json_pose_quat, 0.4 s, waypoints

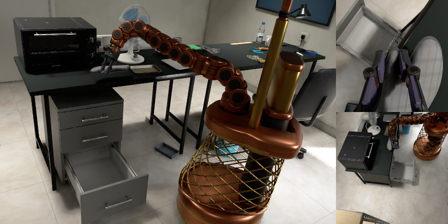R 819 9 830, 21 48 -85, 98 -14 16, 22. Camera 143 1538 1469, 16 -87 -47, -97 -23 11
{"arm": {"position": [0.819, 0.009, 0.830], "rotation": [0.111, -0.714, -0.645, -0.250], "gripper": 0.022}}

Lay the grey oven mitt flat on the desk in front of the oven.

{"arm": {"position": [0.829, -0.005, 0.783], "rotation": [0.107, -0.716, -0.642, -0.254], "gripper": 0.013}}
